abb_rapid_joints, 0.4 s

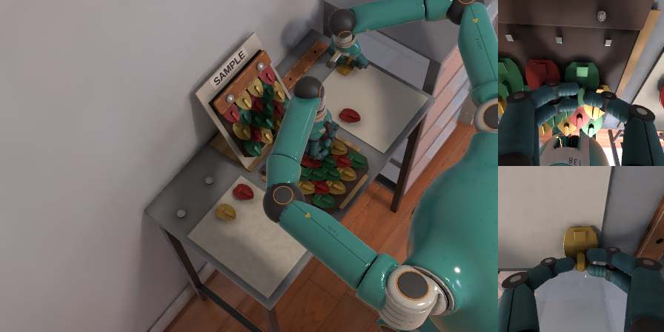R joints 107 82 -77 96 -94 92 -137, 548 -377 21, -1 -24 -97, 100 -6 0, 15, tips 0 -17 130, 12 15 130, -12 16 131. L joints 121 22 -75 72 -78 96 -20, 466 -91 23, -23 4 -97, -12 -99 -1, 4, tips 0 11 129, 12 -10 130, -12 -10 130. Torso joints 330. Base. Camera 72 649 1546, 32 -35 -88, -84 -54 -9
T_ROB_R: MoveAbsJ [107.4,81.5,-76.9,95.7,-94.0,92.1,-137.4], vmax, fine, tool0;
T_ROB_R: g_MoveTo 15.1;
T_ROB_R: Set_thumb [0.0,-16.9,129.7];
T_ROB_R: Set_index [11.5,15.0,130.4];
T_ROB_R: Set_middle [-11.5,15.5,130.6];
T_ROB_L: MoveAbsJ [120.8,21.8,-75.1,71.6,-77.8,95.7,-20.5], vmax, fine, tool0;
T_ROB_L: g_MoveTo 4.4;
T_ROB_L: Set_thumb [0.0,11.2,128.8];
T_ROB_L: Set_index [11.5,-10.4,130.4];
T_ROB_L: Set_middle [-11.5,-10.3,130.2];
Set_torso [329.5];
Set_base [0.0,0.0,0.0];

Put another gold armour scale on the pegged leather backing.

T_ROB_R: MoveAbsJ [107.2,81.4,-76.9,95.6,-94.1,91.9,-137.2], vmax, fine, tool0;
T_ROB_R: g_MoveTo 4.2;
T_ROB_R: Set_thumb [0.0,-11.9,129.7];
T_ROB_R: Set_index [11.5,10.0,130.4];
T_ROB_R: Set_middle [-11.5,10.5,130.6];
T_ROB_L: MoveAbsJ [120.9,21.6,-75.1,71.2,-77.8,95.8,-20.7], vmax, fine, tool0;
T_ROB_L: g_MoveTo 5.8;
T_ROB_L: Set_thumb [0.0,13.2,128.8];
T_ROB_L: Set_index [11.5,-11.4,130.4];
T_ROB_L: Set_middle [-11.5,-11.3,130.2];
